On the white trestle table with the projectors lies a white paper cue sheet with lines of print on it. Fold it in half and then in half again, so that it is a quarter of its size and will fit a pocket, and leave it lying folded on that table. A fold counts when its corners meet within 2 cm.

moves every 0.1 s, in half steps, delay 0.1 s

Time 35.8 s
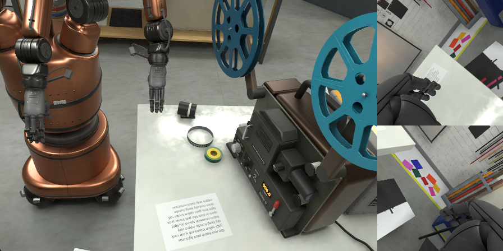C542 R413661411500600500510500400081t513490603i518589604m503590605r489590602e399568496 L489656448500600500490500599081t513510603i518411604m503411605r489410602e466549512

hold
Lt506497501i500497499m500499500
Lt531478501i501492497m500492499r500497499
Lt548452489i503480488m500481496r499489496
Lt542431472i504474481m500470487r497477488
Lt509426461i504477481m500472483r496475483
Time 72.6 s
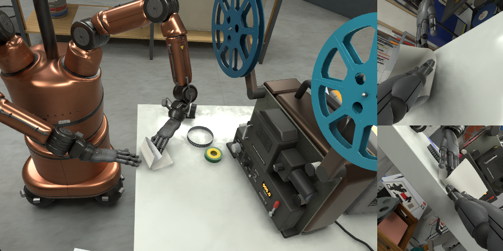C542 R461712420534594502594466507024t547587562i523620581m504629586r485622582e356646435 L502708444506599485553509584025t547413563i522380582m504371585r485379582e489601502

hold
hold
Li501503502m501507506
hold
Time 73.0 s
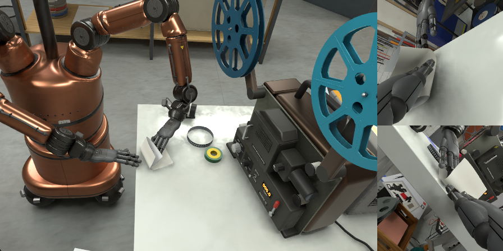C542 R461712420534594502594466507024t547587562i523620581m504629586r485622582e356646435 L502708444506599485553509584025t547413563i522380582m504371585r485379582e489601502

L499506503
L501496502
L503486501i501503503m501507507
L507476506
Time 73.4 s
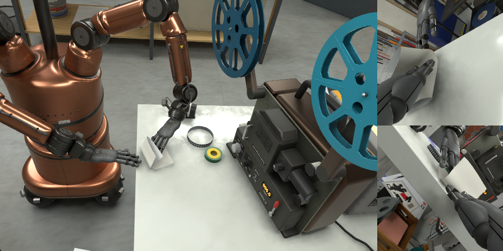C542 R461712420534594502594466507024t547587562i523620581m504629586r485622582e356646435 L502707444507599486553508584022t547413563i523382583m504373587r485379582e489600501

L513474512i499499500m500503503
L516490513i499498499m499496497
L515512511i499498498m499494495
L509528507i500498498
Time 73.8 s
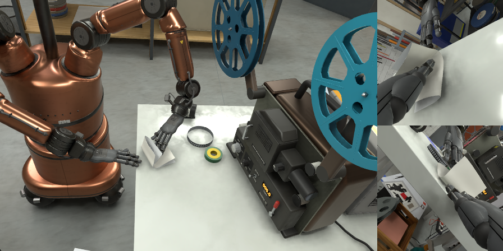C542 R461712420534594502594466507024t547587562i523620581m504629586r485622582e356646435 L505704447507599487553507584022t547413563i522381583m504375589r485379582e487597502

L503530503m500498497
L500518500
hold
Lm501503504
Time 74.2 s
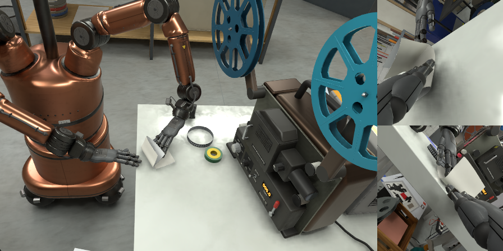C542 R461712420534594502594466507024t547587562i523620581m504629586r485622582e356646435 L506709447507599486553508584027t547413563i522378579m503369582r485379582e490601502

Li500503503
Lm501504505
L499498498i500503504m501504505
L499486498m501505506
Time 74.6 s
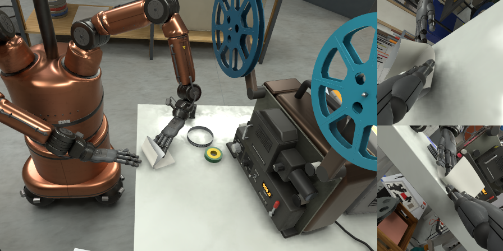C542 R461712420534594502594466507024t547587562i523620581m504629586r485622582e356646435 L506709447506599486553508584026t547413563i522378579m503369583r485379582e490602502

L496474500504496498500i501503504
R500498500 L491466504502490499500i500501500m500502502
L493470505502490499500i500499499m500499498e488474518
L500482504i500498498m500498497e495486513
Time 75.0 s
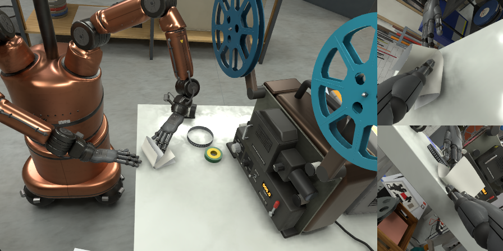C542 R461712419534594502594466507024t547587562i523620581m504629586r485622582e356646435 L505703447508599488549507587023t547413563i523381583m504374588r485379582e487597503

R504500500500498500500 L507494508500498500500e498496505
R506502500500496500500 L510502509
R508502499500496500500 L507514508
R510500498500494500500 L504526505
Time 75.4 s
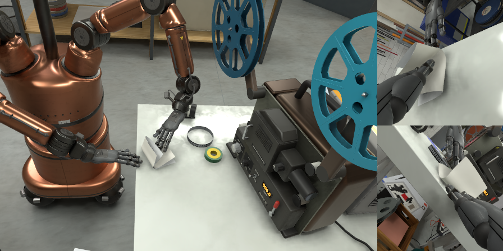C542 R462713419534594503594466509024t547587562i523620581m504629586r485622582e357647436 L506702449508599488548507587025t547413563i523379581m504372585r485379582e487595504

R511502500500494500500 L501532502
R511502500500496500500 L500530500
R508500499500496500500 L500520500
hold
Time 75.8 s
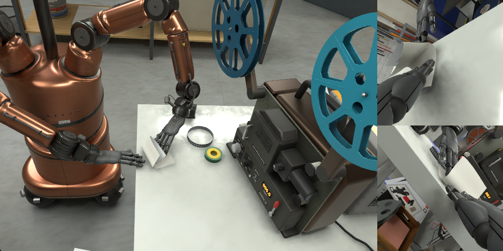C542 R465713419534594504593466512025t547587562i523620581m504629585r485622582e360649437 L506708449508599488548507587026t547413563i522378580m504369583r485379582e489600504

Lm500503504
Li500503503m500503505
Lm500504506
hold
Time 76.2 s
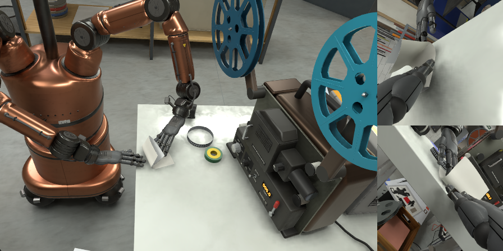C542 R465713419534594505593466513025t547587562i523620581m504629585r485622582e360650437 L506709449507599487548508587027t547413563i522378579m504368582r485379582e490601504

L498506501i501503503m499505506
Li502503503
Li502503504m499505506
Li502503504m499506507
Lm499507507
Lm499507508
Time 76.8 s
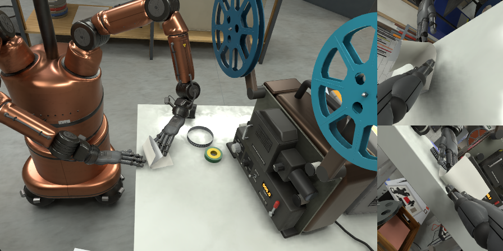C542 R465713419534594504593466513025t547587562i523620581m504629585r485622582e360650437 L506708449507599486548509587026t547413563i522379581m504369583r485379582e490601504

hold
Li502504503m500507508
Lm500508508
hold
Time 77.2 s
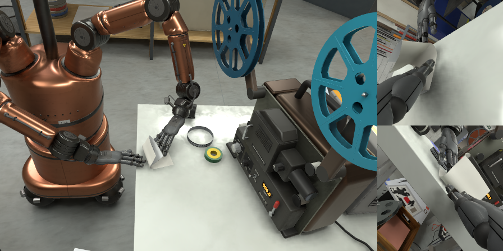C542 R465713419534594504593466513025t547587562i523620581m504629585r485622582e360650437 L506708449507599486548509587026t547413563i522380581m504370584r485379582e490601504

Li502503504
Li502503504m499508508
Li502503504
Li502503503
